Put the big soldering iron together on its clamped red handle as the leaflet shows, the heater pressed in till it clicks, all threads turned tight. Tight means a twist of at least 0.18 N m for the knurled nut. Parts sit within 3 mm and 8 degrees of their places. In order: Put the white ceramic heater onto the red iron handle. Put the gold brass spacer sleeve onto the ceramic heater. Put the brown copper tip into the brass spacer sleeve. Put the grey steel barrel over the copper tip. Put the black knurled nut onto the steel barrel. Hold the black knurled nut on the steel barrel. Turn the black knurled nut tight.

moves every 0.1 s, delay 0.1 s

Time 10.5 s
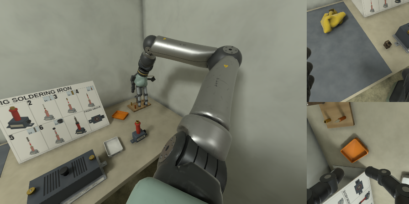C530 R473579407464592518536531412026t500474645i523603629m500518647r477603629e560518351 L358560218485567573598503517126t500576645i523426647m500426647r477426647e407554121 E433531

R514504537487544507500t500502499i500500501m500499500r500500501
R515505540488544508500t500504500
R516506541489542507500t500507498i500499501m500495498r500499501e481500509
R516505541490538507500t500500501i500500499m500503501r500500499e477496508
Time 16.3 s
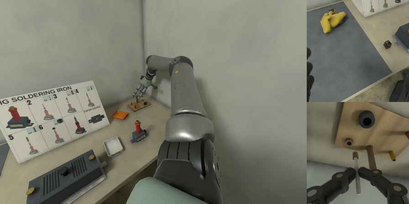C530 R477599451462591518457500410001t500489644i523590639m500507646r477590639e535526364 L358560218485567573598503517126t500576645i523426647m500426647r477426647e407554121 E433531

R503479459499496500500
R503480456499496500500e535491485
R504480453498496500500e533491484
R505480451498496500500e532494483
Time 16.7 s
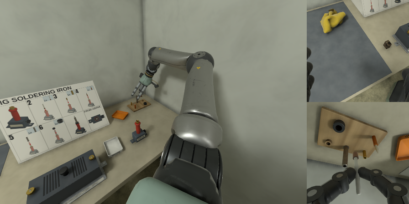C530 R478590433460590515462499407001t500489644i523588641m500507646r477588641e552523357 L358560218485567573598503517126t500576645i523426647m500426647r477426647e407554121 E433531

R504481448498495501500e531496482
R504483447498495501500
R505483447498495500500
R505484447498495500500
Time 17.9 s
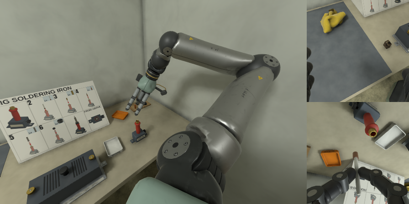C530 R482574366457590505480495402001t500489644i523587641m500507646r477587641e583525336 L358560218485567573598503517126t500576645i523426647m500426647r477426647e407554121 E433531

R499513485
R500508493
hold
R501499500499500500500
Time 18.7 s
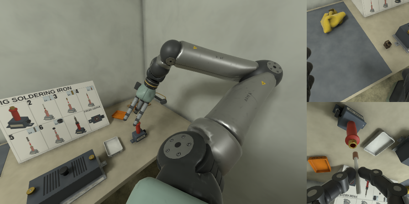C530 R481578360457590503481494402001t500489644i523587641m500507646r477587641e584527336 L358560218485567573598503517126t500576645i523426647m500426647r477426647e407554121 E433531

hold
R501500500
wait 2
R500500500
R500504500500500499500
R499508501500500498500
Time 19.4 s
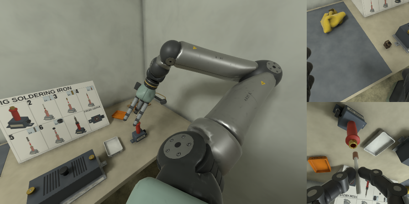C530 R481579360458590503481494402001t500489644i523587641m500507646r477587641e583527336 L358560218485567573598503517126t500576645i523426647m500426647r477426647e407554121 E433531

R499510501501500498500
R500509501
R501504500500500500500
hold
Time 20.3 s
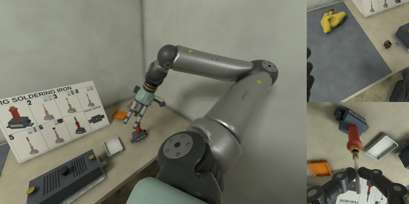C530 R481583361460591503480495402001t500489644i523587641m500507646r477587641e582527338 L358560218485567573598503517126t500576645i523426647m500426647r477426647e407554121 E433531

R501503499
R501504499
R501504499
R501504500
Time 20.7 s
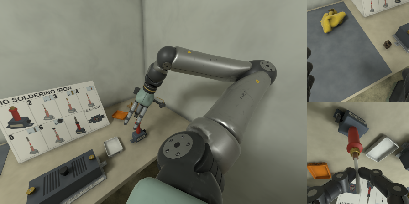C530 R481585360460592502480494402001t500489644i523587641m500507646r477587641e582528338 L358560218485567573598503517126t500576645i523426647m500426647r477426647e407554121 E433531

R500503500
R500502500
R501501499t500508496m500488495
hold
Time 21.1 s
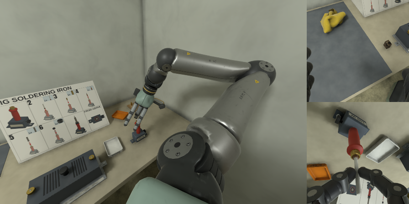C530 R481586360460592502481494402001t500489644i523587641m500507646r477587641e582528338 L358560218485567573598503517126t500576645i523426647m500426647r477426647e407554121 E433531

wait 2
Rt500513494i500501499m500480489r500501499
Rt500519490m500471482
R501500500i500499500m500470482r500499500
R501501500i500497502r500497502
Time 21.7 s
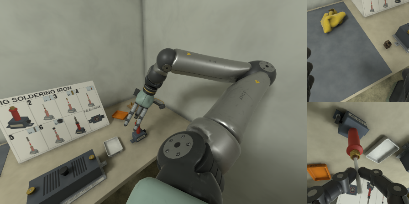C530 R481586360460592502480494402000t500490644i523588641m500507646r477588641e582528338 L358560218485567573598503517126t500576645i523426647m500426647r477426647e407554121 E433531

R501502500i500496502r500495502
R501503500i500496502r500495502
R501503499
R501504499i500497501r500495502
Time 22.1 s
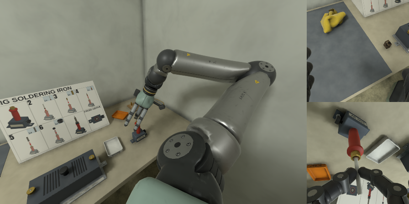C530 R481587361460591503481494402000t500490643i523583643m500507646r477582643e582528339 L358560218485567573598503517126t500576645i523426647m500426647r477426647e407554121 E433531

R501506500i500497501
R501507500i500496502
R502507500
R502508500
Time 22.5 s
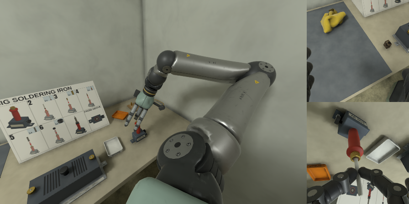C530 R480588361459591503481494402000t500491643i523579645m500507646r477578645e582529339 L358560219485566573598503517126t500576645i523426647m500426647r477426647e407554122 E433531

R502509500
R501499500500500500500
R501498500
hold
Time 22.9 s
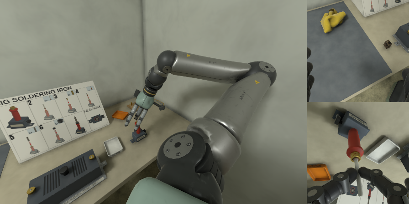C530 R481588361459591503480494402000t500491643i523578645m500507647r477578645e582529338 L358560218485567573598503517126t500576645i523426647m500426647r477426647e407554121 E433531

hold
hold
hold
R502498499500500499500
R502497499t500517491i500499500m500469481
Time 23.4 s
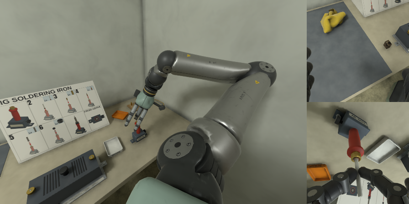C530 R481588361460591503481494402000t500490643i523578645m500507647r477578645e582528338 L358560218485567573598503517126t500576645i523426647m500426647r477426647e407554121 E433531

R501497499
R501496499
hold
hold
R501499499
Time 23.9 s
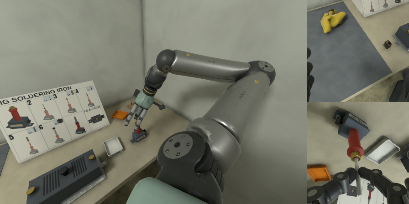C530 R481587360460592502480494402000t500490643i523577645m500507647r477578645e582528338 L358560218485567573598503517126t500576645i523426647m500426647r477426647e407554121 E433531

hold
hold
hold
R501499499
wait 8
Rt500510496m500482491
Rt500501500m500498500
Rt500499500m500501500
hold
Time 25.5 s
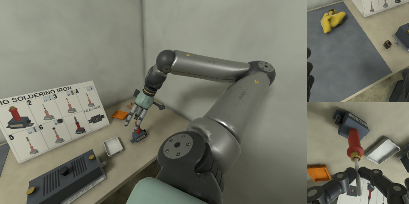C530 R481588361460592503480494402003t500488644i523577645m500509647r477578645e582528339 L358560218485567573598503517126t500576645i523426647m500426647r477426647e407554121 E433531

Rt500500499m500500499
Rt500499499m500500499
Rt500496499m500504499
Rt500491500i500512494m500510499r500511494
Rt500490501i500517491m500509500r500514492
Rt500494501i500519489r500518490
Rt500498501i500513491m500502501r500515490
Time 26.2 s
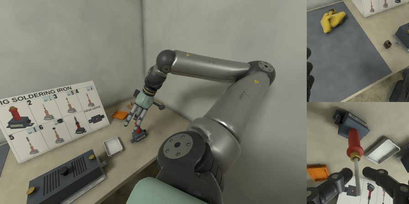C530 R481588361460592503480494402019t500480644i523590639m500517646r477588639e582528339 L358560218485567573598503517126t500576645i523426647m500426647r477426647e407554121 E433531

Rt500501501i500508493r500510492
R501495500i500506495r500505495
R501484499
R501472502500502500500i500503497r500507494e497485495
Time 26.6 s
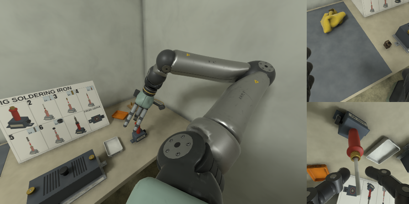C530 R481586361460592503480494402021t500480645i523601631m500518647r477598634e582527338 L358560218485567573598503517126t500576645i523426647m500426647r477426647e407554121 E433531

R498463509500506500500e492472491
R494468519500510500500r500504496e486472496
R490484533500513499500i500504497e480482509
R488499544501516499500i500504496
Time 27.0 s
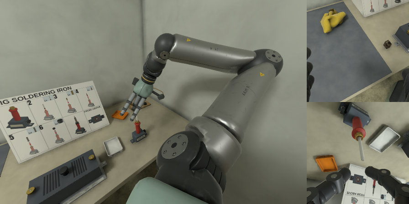C530 R479573367461592507470495405020t500480645i523599633m500518647r477602629e576517338 L358560219485566573598503517126t500576645i523426647m500426647r477426647e407554122 E433531

R488508546501517500500
R489511544501517500500i500501499
R490512541501517500500
R490513537501517499500
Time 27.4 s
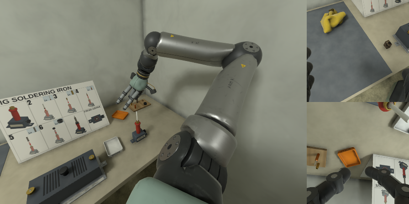C530 R473577387466592517447495416020t500480645i523603629m500518647r477602629e565515346 L358560218485567573598503517126t500576645i523426647m500426647r477426647e407554121 E433531

R490514536501518499500
R490515535501518500500
R490515535501517500500
R490516534502517499500
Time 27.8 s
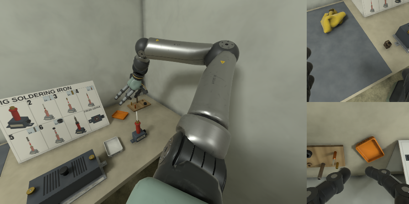C530 R468583403473593525426497433020t500480645i523602629m500518647r477602629e553515353 L358560218485567573598503517126t500576645i523426647m500426647r477426647e407554121 E433531

R489518534502517499500
R488519534501517500500
R488521535501517500500
R487524536501516499500
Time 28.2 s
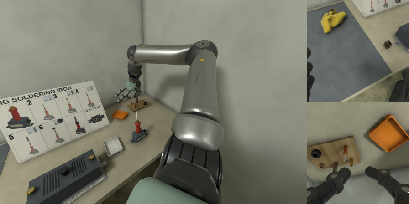C530 R463592419482593532411499455020t500480645i523602629m500518647r477602629e537515358 L358560218485567573598503517126t500576645i523426647m500426647r477426647e407554121 E433531

R486526537501516500500
R486527536501515500500
R488526532501512500500
R490524525501509500500
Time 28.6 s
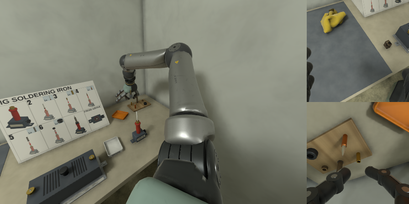C530 R458604435492593536403500477020t500480645i523602629m500518647r477602629e517519362 L358560218485567573598503517126t500576645i523426647m500426647r477426647e407554121 E433531

R495519514501506500500
R498512505501503500500
hold
R501500499
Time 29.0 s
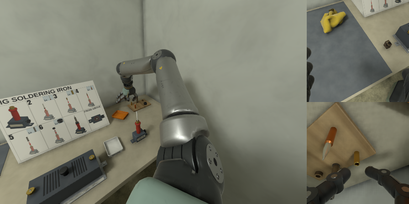C530 R456612441496593537401501485020t500480645i523602629m500518647r477602629e511523363 L358560218485567573598503517126t500576645i523426647m500426647r477426647e408554121 E433531

hold
hold
R502505501
R503511503
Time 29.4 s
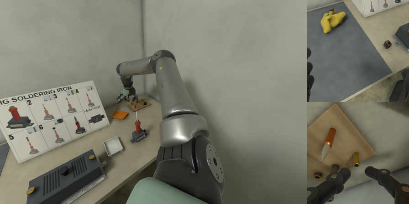C530 R456612441495593537401501485020t500480645i523602629m500518647r477602629e511524364 L358560218485567573598503517126t500576645i523426647m500426647r477426647e407554121 E433531

R502512503
R501509501
R501504499
hold
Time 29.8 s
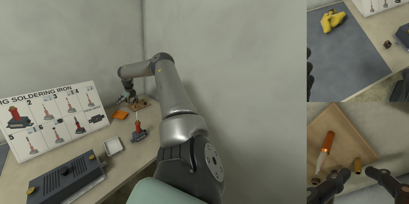C530 R457617442495593537401501485020t500480645i523602629m500518647r477602629e510526364 L358560218485567573598503517126t500576645i523426647m500426647r477426647e407554121 E433531

hold
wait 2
Rt500504500m500496500
Rt500505500m500494500
Rt500505500
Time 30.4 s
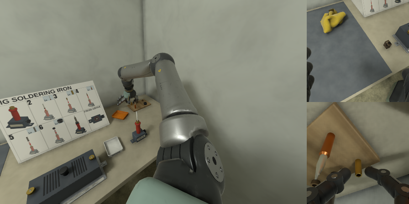C530 R456617442495593537401501485015t500483645i523602629m500516647r477602629e510526364 L358560218485567573598503517126t500576645i523426647m500426647r477426647e407554121 E433531

Rt500505500m500494500
Rt500505500m500494500
Rt500505500m500494500
Rt500502499m500496498
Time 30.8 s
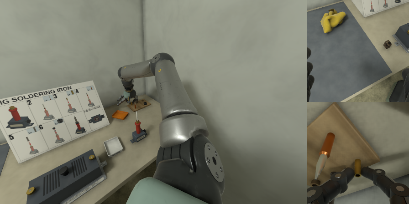C530 R456617442495593537401501485007t500487646i523602629m500512648r477602629e510526364 L358560218485567573598503517126t500576645i523426647m500426647r477426647e407554121 E433531

Rt500505497i500497503m500491495r500498502
Rt500508496i500494505m500486493r500495504
Ri500494505r500494505
R501496499t500508497i500494505m500486494r500494505
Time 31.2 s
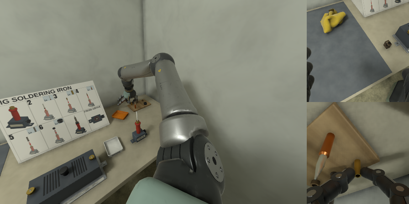C530 R456618442495593537401501485005t500487645i523598633m500510647r477599632e510526364 L358560218485567573598503517126t500576645i523426647m500426647r477426647e407554121 E433531

R501491499i500494505r500494505
R501484498i500494505r500493505
R502479497i500494505r500493504
R503472490500498500500r500493504
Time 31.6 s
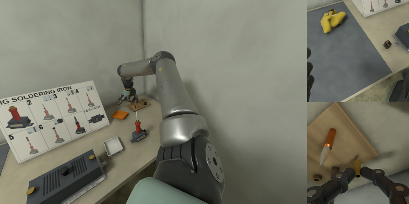C530 R456612442495593537401501485005t500487645i523592638m500510647r477591638e511523363 L358560218485567573598503517126t500576645i523426647m500426647r477426647e407554121 E433531

R505465479500494500500r500493504
R507462469500490500500r500493504
R510463462500486500500
R512466460500484500500i500501499r500494503
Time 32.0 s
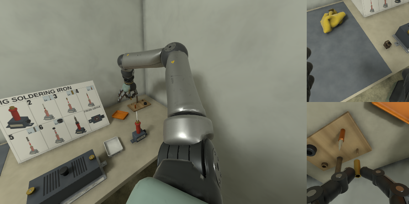C530 R459596430489593536405501470005t500487645i523588641m500510647r477583642e526515360 L358560218485567573598503517126t500576645i523426647m500426647r477426647e407554121 E433531

R513470460499483500500r500494503
R513474460499482500500e537493488
R513478460499482500500
R513479461499482500500
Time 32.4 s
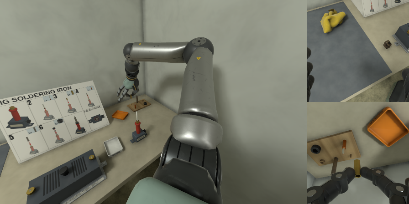C530 R464585412479593531416500445005t500487645i523585643m500510647r477578645e545513355 L358560218485567573598503517126t500576645i523426647m500426647r477426647e407554121 E433531

R513481461499482499500
R513482460499482499500e526489480
R514482460499482500500e526487477
R514482460499482500500e526494480
